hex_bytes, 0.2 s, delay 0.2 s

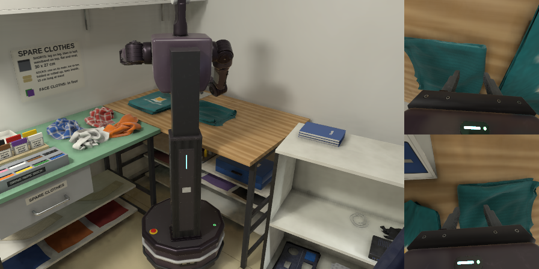R -13 754 2251, 25 97 -1, 77 -21 -60, 56. L -117 754 2122, 25 97 -1, -77 20 60, 56. Base. Camera 1661, 1 43 90, 100 -2 0

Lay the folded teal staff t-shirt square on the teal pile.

7F27CA86E82B7FF8067DB8178448747F18008037D9800800800
